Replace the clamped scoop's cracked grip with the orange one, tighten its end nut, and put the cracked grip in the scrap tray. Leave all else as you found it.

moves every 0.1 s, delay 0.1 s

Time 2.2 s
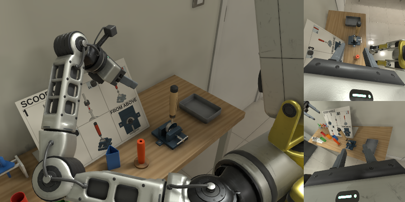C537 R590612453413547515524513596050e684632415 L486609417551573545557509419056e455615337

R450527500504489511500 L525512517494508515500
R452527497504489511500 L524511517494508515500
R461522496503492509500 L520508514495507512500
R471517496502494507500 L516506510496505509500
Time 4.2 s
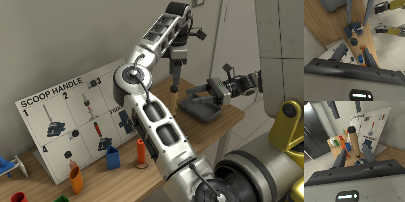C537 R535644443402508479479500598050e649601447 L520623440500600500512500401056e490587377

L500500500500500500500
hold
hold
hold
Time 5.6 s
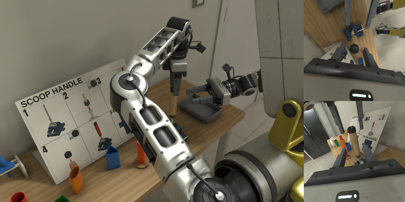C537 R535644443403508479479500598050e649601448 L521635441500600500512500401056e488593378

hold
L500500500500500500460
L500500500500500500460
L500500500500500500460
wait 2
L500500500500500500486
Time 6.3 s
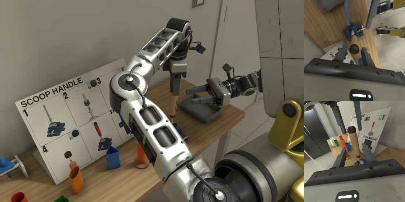C537 R535644443402508479479500598050e649601448 L521635441500600500512500401029e488593378

hold
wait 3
L500499500500479500500
L500499500500458500500
L500499500500449500500
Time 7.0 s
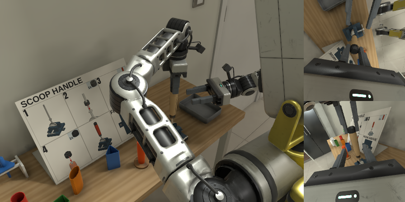C537 R535644443403508479479500598050e649601448 L521635441500600500523500403026e488593378

L500499500500448500500
L500499500500448500500
L500499500500448500500
L500499500500448500500
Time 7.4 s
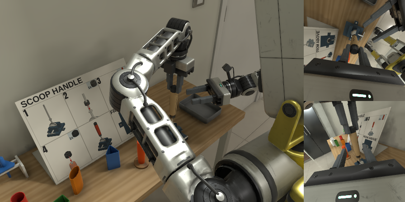C537 R535644443403508479479500598050e649601448 L521635441500600500584500445026e488591377

L501499500500448500500
L501499500500448500500
L501499500500449500500e503491498
L501499500500449500500
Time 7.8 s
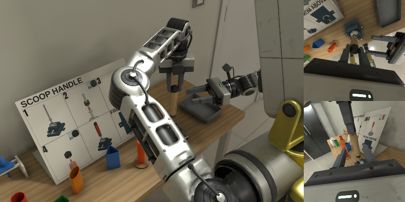C537 R534644443403508479479500598050e649601448 L521635441500600500598500518026e488589377

L501499500500448500500
L501499500500448500500
L501499500500448500500
L501499500500448500500
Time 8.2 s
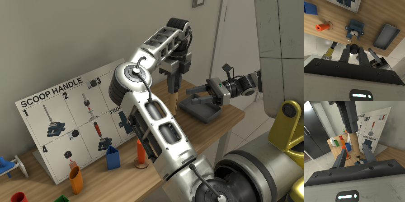C537 R534644443403508479479500598050e649601448 L521635441500600500559500581026e489586376

L501499500500449500500
L501499500500449500500
L501499500500448500500
L501499501500448500500
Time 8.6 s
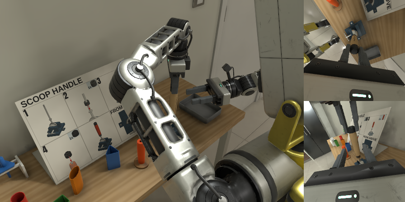C537 R534644443403508479479500598050e649601448 L521635441500600500487500599026e490583375

L501499501500452500500
L501499501500469500500
hold
hold
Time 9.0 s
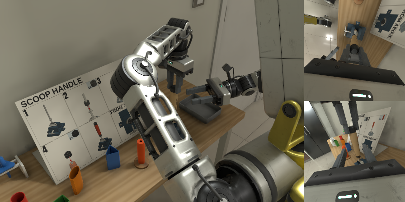C537 R534644443403508479479500598050e649601448 L521635440500600500430500571026e492580374

hold
L501499501500500500515
L501499501500503500511
L500500500499522500500
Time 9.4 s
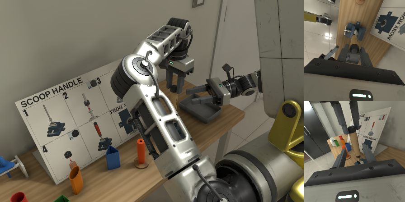C537 R535644443403508479479500598050e649601448 L521634441500600500429500570041e492580374

L499501500499543500500e498505501
L499500500500554500500
L500500500500556500500
L500500499500556500500
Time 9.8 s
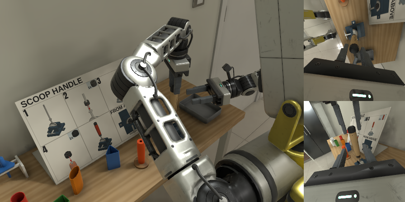C537 R535644443402508479479500598050e649601448 L521634441500600500483500599037e491582375

L500501500500556500500
L500501500500556500500
L500500500500556500500
L500500500500556500500
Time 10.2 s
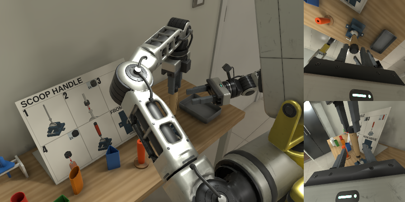C537 R535644443402508479479500598050e649601448 L521635441500600500561500579037e490586376

L500500500500555500500
L500500500500555500500
L500500500500556500500
L500500500500556500500
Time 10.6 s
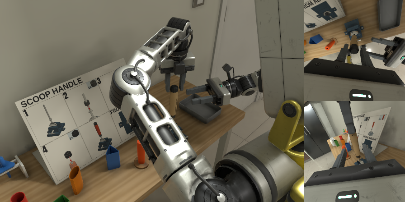C537 R535644443403508479479500598050e649601448 L521634441500600500600500510037e489589377

L500500500500556500500
L500500500500556500500
L500500500500556500500
L500500500499555500500
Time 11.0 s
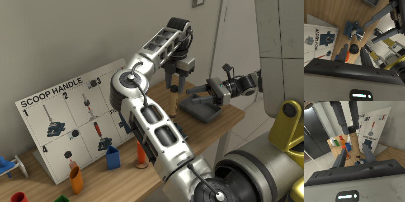C537 R535644443403508479479500598050e649601448 L521635441500600500575500433037e488591377

L500500500499555500500
L500500500500556499500
L500500500500556499500
L500500500500556500500
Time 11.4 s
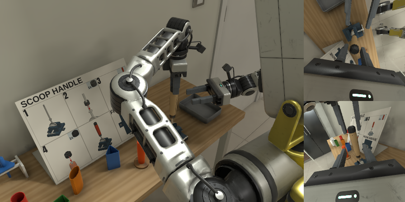C537 R535644443402508479479500598050e649601448 L521634441500600500502500400037e488594378

L500500500500556500500
L500501500500556500500e500500500
L500500500500556500500
L500499500500556500500
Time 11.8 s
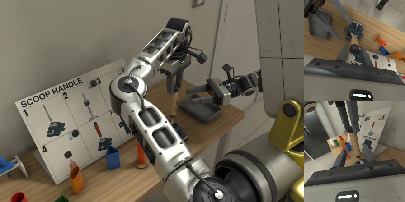C537 R535644443403508479479500598050e649601448 L521635441500600500428500430037e488595378

L500500500500556500500
L500500500500555500500
L500500500500552500478
L500500500500534500500
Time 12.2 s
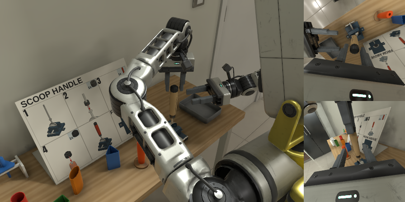C537 R535644443403508479479500598050e649601448 L521634441500600500400500504037e488596379

L500500500500510500500
L501500500500479500500
L501500500500456500500
L501500500500445500500
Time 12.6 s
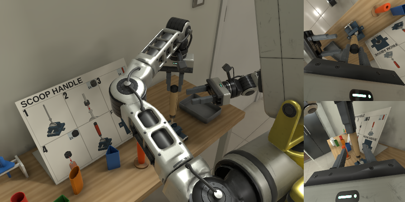C537 R534644443403508479479500598050e649601448 L521634441500600500400500503027e488597379

L501500500500443500500
L501500500500443500500
L501500500500444500500
L501500500500444500500
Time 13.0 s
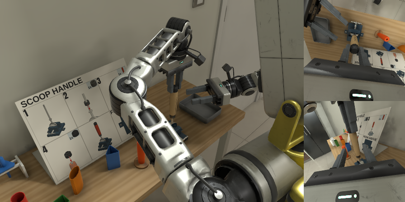C537 R534644443403508479479500598050e649601448 L521634441500600500431500428027e488595378

L501500500500443500500
L501500500500443500500
L501500500500443500500
L501500501500443500500
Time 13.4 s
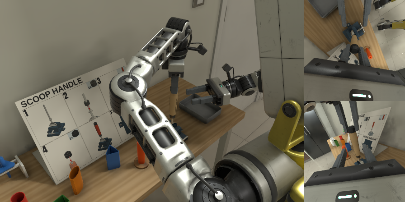C537 R534644443403508479479500598050e649601448 L521634441500600500507500400027e488594378

L501500501500443500500e502492498
L501500501500443500500
L501500501500443500500
L501500501500444500500
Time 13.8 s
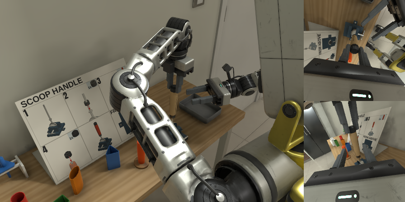C537 R534644443403508479479500598050e649601448 L521634440500600500579500439027e488591377

L501500501500444500500
L501500501500443500500
L501500501500443500500
L501500501500443500500
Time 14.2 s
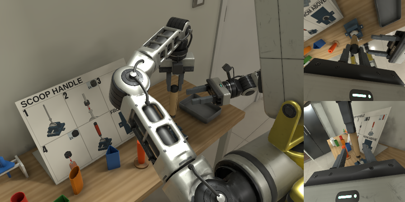C537 R535644443403508479479500598050e649601448 L521634440500600500599500517027e489589377

L501500501500443500500
L501500501500443500500
L501500501500443500500
L501500501500443500500e504490498
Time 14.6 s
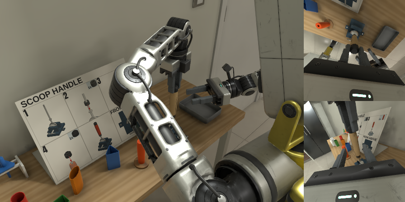C537 R535644443403508479479500598050e649601448 L521634441500600500553500585027e489587376

L501500501500444500500
L501500501500444500500
L501500501500443500500
L501500500500443500500
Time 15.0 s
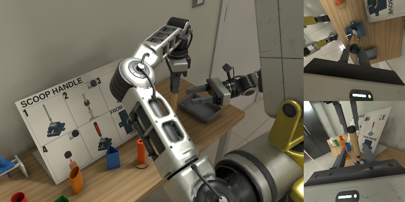C537 R534644443402508479479500598050e649600448 L521634441500600500473500596027e491583375

L501500500500447500500
L501500500500466500500
hold
hold
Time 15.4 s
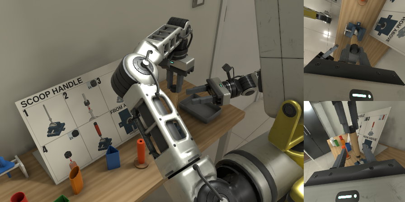C537 R534644443403508479479500598050e649600448 L521634441500600500423500563027e492580374

hold
L501500500500500500514
L501500500500503500510
L500500500500523500500
L499500500500544500500
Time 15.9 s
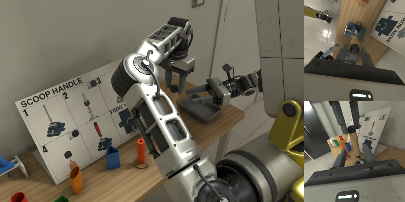C537 R535644443402508479479500598050e649600448 L521634441500600500423500564037e492580374

R500500500 L499500501500554500500
L499500500500556500500
L500500500500557500500
L500501500500557500500
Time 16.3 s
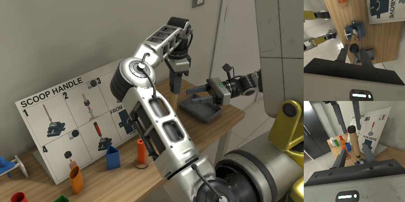C537 R535644443402508479479500598050e649600448 L521634441500600500485500599037e491583375

L500500500500557500500
L500500500500557500500
L500500500500557500500
L500500500500556500500
